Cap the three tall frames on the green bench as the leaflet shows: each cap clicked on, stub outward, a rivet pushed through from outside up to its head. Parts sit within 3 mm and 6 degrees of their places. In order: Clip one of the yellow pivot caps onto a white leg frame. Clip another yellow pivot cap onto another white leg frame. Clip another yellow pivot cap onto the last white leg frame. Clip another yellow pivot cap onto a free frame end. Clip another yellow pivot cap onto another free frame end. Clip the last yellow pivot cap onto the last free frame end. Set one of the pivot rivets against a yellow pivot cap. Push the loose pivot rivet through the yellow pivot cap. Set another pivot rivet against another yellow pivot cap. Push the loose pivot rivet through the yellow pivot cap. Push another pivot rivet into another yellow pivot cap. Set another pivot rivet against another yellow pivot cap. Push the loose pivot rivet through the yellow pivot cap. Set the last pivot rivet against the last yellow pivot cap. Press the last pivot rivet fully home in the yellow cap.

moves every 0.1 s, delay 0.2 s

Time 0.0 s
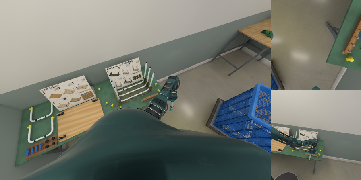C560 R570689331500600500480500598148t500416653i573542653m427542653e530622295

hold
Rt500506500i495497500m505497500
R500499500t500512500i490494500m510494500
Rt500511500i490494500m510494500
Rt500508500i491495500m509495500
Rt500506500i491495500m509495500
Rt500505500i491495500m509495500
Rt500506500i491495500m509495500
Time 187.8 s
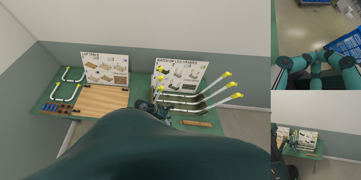C560 R548647272567544440442481421000t500494652i507504652m493504652e496643232

R459480531496480488500
R460481536496481491500
R461481541494483493500i483492489m517492489
R464481546492486494500
R467479551491488495500i483492489m517492489
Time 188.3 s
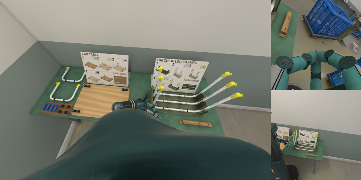C560 R530637287589527464467484407000t500494652i507504652m493504652e502643236

R473477554491490496500i483492489m517492489
R479475555491492497500i483492489m517492489
R487473556492493497500i483492489m517492489
R492472557493494496500i483492489m517492489
R497471557495496495500i483492489m517492489
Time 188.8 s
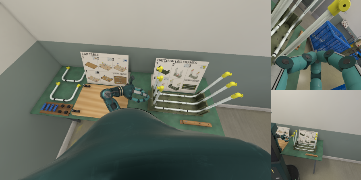C560 R516625315596515478483471406000t500494652i507504652m493504652e489643259

R502472557496497495500i483492489m517492489
R506474552497497495500i483492489m517492489
R507478546499497495500i483492489m517492489
R507484536500498496500i483492489m517492489
R506488527500499497500i483492489m517492489
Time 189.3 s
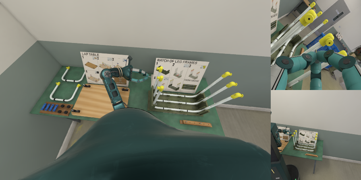C560 R516609345598504482485465408000t500494652i507504652m493504652e479633286

R504493516500499498500i483492489m517492489
R502497508i483492489m517492489
Ri483492489m517492489
Ri483492489m517492489
Ri483492489m517492489
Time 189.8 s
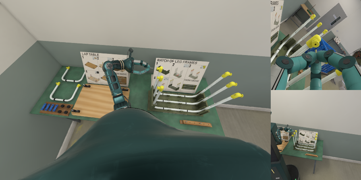C560 R518605354599501483485465407000t500494652i507504652m493504652e479629292

Ri483492489m517492489
R501500500500499500500t500511494i483492489m517492490
R507500498500498500500i483492489m517492490
R512500497500496499500i483492489m517492489
R512500497i483492489m517492489
R509501498i483492489m517492489
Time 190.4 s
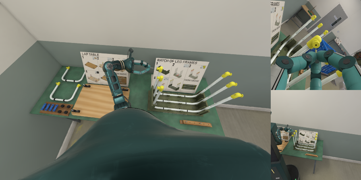C560 R519605353599501485486465407000t500494652i507504652m493504652e480630291

R505500500i483493489m517493489
R502500500i483493489m517493489
R501500500i482493489m517493489
Ri482492489m517493490
Ri482493489m517493490
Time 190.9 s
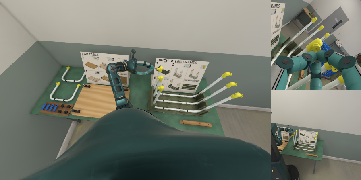C560 R523605353599500487488465407000t500494652i507504652m493504652e482632289

Ri482493489m517493489
Ri482493489m517493489
Ri482493489m517493489
R501499500i482493489m517493490
Ri482493489m517493490
R502500500i482493489m517493490
R502500499i482493489m517493489
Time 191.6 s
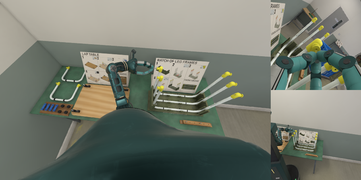C560 R523605353599500487488465407000t500494652i507504652m493504652e482632289

R502501499i482493489m517493489
R502501499i482493489m517493489
R502501499i482493489m517493490
R503500499i482493489m517493490
R504500500i482493489m517493490
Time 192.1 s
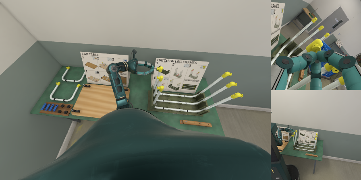C560 R524606352599500487488466407000t500494652i507504652m493504652e483632289

Ri482493489m517493489
Ri482493489m517493489
Ri482493489m517493489
Ri482493489m517493490
Ri482493489m517493490
R503499499i482493489m517494490
R505499499i482493489m517493489
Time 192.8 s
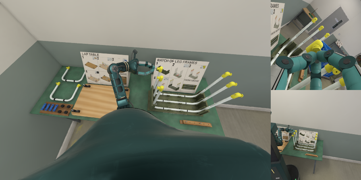C560 R525606352599500487488466407000t500494652i507504652m493504652e483632289

R506500499i482493489m517493489
R506500500i482493489m517494489
R505500500i482493489m517494490
R504500499i482493489m517494490
Ri482493489m517494490
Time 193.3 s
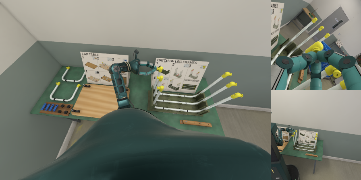C560 R528605352599500487488465407000t500494652i507504652m494504652e484633288

R501500500i482493489m517494490
Ri482493489m517494490
Ri482493489m517494490
Ri482493489m517494490
Rt500508495i486495492m513495492
Rt500503499i495498498m505498498
Rt500499500i501500500m499500500
Rt500499500
Rt500499499i501501499m499501499
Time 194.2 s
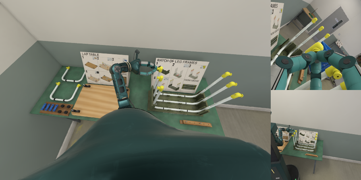C560 R528605352599500487488466407000t500493652i508505653m493504653e485633288

Rt500498499i502501499m498501499
Rt500494500i505503500m495503500
Rt500492500i506503500m494504500
Ri504502500
Rt500497500
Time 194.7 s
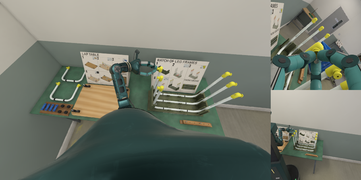C560 R528605352599500487488466407009t500488652i512507652m489506652e485633288

hold
R495499500
R489499501
R488500502
R490500500
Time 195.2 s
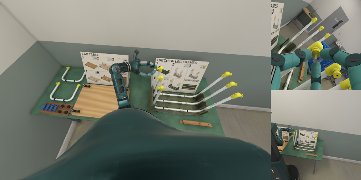C560 R527605352599500487488465407017t500483652i515508652m485509652e484633288

R494497493
R497494487
R501495489
R505498495
R508500498
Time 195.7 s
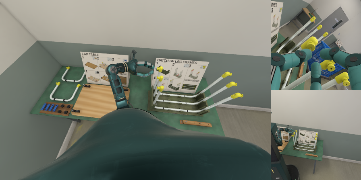C560 R523604349599500488488466407017t500483652i515508652m485509652e482633287

R510501499
R510500499
R508500499
R505500500
R503500500t500499501
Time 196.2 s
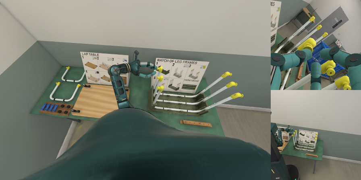C560 R528604348599500487488465407017t500483652i515508652m485509652e484634286

hold
R501500500
R495500500t500497501
R489500502t500497501
R483502510t500499501
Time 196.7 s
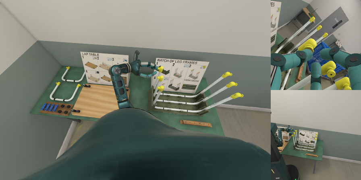C560 R528604348599500488488465407017t500483652i515508652m485509652e485634286

R482505516
R488504513t500501499
Rt500501499
R500500500
hold
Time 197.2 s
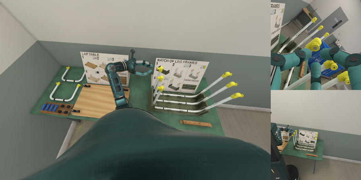C560 R521605353599500487488465407017t500483652i515508652m485509652e482631289

R499500500
R494500501
R489498500500501500500
R485489492503504501500
R487477483507508502500
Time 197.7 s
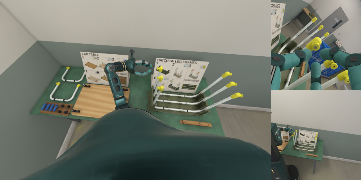C560 R520605353599500487488466407017t500483652i515508652m485509652e481631290

R499467471511512503500
R514462463512516503500
R528464459512518503500
R536468460511518502500
R542473459509517501500
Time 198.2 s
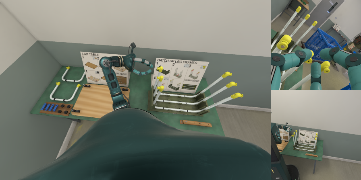C560 R522589337594509466468481407017t500483652i515508652m485509652e479627296

R545478458508517501500
R546486456509516500500
R547493454509514500500
R546502453510511500500
R546508453511509500500
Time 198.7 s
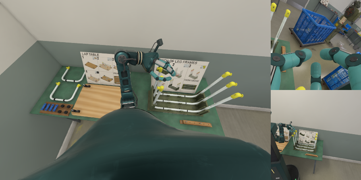C560 R542580316581518445445494417017t500483652i515508652m485509652e488625300

R546516455512508501500
R546522458513506503500
R546528462514505505500
R545532466516504506500
R543536470517503508500
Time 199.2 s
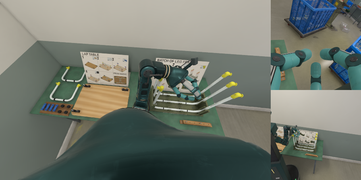C560 R569589291570536439432510427017t500483652i515508652m485509652e509632290

R542539473517502511500
R541542477517502513500
R539545481517502514500
R537548486517501515500
R536549490516501516500
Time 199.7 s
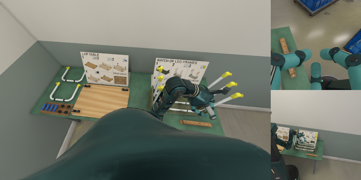C560 R590611278557566450425516436017t500483652i515509652m485509652e524635275

R535551494515501517500
R535552498515501518500
R534553503515501517500
R533555506515501517500
R531556508516501516500
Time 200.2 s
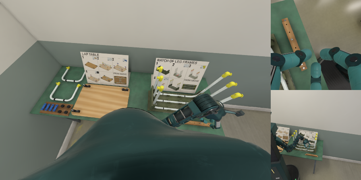C560 R608638276531590469419508442017t500483652i515509652m485509652e533634264

R530555510516502515500
R527551510515504513500
R523546509513505510500
R517537508511504507500
R512528507508503505500
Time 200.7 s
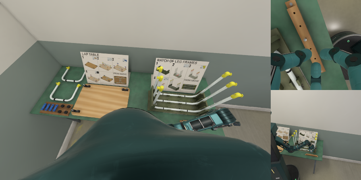C560 R622665280505600492415500448017t500483652i515509652m485509652e544629260

R508517505505502503500
R504509503
hold
hold
hold
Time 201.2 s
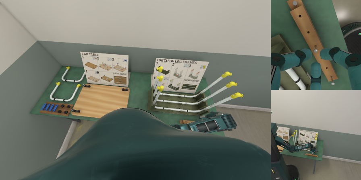C560 R626673282499600499413499451017t500483652i515509652m485509652e547626259

hold
R500507500501501500500
R500514500
R500517500
R500515500500500499500
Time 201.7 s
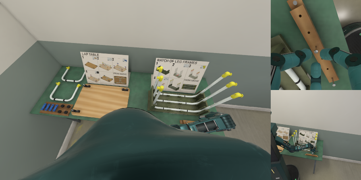C560 R626675282499600500413500451017t500483652i515509652m485509652e547627259

R499512500
R499509500
R500505500
hold
hold
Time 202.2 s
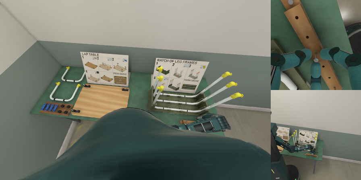C560 R626681283500600500413500451017t500483652i515509652m485509652e546627259

hold
Rt500504500i496498500m503498500
hold
R500500499t500504500i496498500m504498500
Rt500504500i496498500m504498500
Rt500504500i496498500m504498500
Rt500504500i496498500m504498500
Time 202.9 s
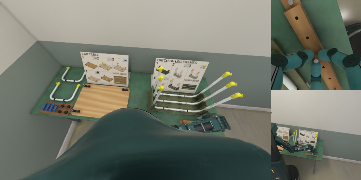C560 R626681282500600500413500451009t500487652i511506652m488507652e546627259

Rt500504500i496498500m504498500
Rt500505500i496497500m504498500
Rt500503498i496497497m504498497
Rt500507496i490494493m510494493
Rt500511492i484491488m516491488
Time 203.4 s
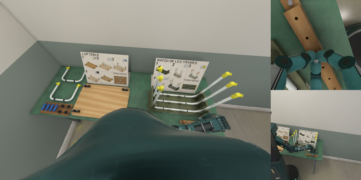C560 R626681282500600500413500451001t500492653i507504654m492505653e546627259

Rt500512493
Rm515491490
Rt500511494
R500498500
R500495500i486492491
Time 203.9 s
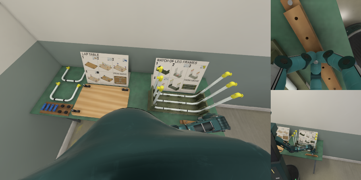C560 R626682282500600500413500451000t500493652i506503651m493504652e546627259

R500492500
R500490500
R500488500
R500487500
R500484500
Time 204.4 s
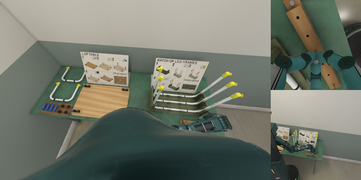C560 R626677282500600500413500451000t500493652i506503652m493504652e546627259

R500481500
R497480498497499498500
R491480495491497494500
R483484491484495490500
R476489487478494487500
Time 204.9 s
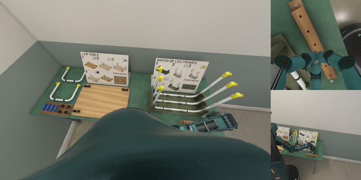C560 R625669282503600497413501451000t500493652i506503652m493504652e546627259

R469492485476494485500
R463492485476495484500
R458491486476495484500
R452490488477494484500
R446487489478493486500
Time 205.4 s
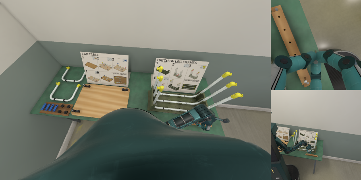C560 R609662273533585459420502441000t500493652i506503652m493504652e521640259

R443485490479493489500
R442483491479493491500
R442481493479494492500
R441479498480493493500
R441478504481492493500
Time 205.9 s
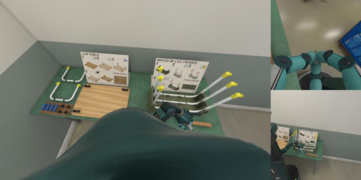C560 R580653267555556438428494431000t500493652i506503652m493504652e495644245

R444477509483490491500
R446477514487487489500
R448478518491485488500
R450479522495485488500
R451480527498484488500
